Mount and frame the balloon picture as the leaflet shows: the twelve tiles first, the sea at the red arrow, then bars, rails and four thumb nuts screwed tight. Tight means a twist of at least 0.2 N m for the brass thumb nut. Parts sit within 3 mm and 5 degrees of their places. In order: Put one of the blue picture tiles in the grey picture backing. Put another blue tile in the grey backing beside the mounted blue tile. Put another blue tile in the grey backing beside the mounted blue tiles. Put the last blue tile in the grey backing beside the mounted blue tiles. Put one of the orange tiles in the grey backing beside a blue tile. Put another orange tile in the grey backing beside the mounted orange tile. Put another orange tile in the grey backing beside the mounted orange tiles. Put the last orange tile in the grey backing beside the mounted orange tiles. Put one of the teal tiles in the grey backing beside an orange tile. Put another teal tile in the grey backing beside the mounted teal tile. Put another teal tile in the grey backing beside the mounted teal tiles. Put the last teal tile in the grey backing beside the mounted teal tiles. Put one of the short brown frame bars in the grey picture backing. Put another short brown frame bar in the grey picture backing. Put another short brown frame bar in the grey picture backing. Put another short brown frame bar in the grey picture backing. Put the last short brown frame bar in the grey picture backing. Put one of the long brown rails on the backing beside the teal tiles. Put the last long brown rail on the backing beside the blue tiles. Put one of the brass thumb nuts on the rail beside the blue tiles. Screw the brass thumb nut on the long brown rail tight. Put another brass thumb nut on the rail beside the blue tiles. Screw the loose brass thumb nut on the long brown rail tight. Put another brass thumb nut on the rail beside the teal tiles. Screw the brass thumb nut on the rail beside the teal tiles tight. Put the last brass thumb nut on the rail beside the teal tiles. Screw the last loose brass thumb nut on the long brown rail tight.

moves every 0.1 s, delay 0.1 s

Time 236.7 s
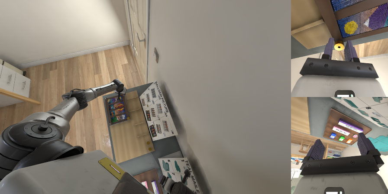C569 R535681189483598487580506440094e495633129 L446731347500600500402500518033e406635296

L500500500500476500500
L500500500500455500500
L500500499500443500500
L500500499500440501500
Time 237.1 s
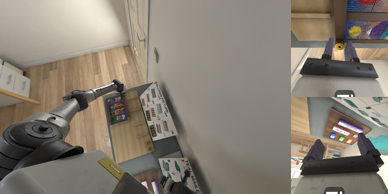C569 R535681188483598487580506440094e495633129 L446731347500600500406500466033e407637293

L500500500500441501500
L500500500500441500500e507511486
L500500500500441500500
L500501499500440500500
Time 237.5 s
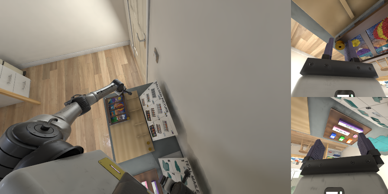C569 R535681188483598487580506440094e495633129 L446731347500600500463500407033e410641288

L501500500500440500500
L500500500500441501500
L500500500500441501500
L500500500500441500500
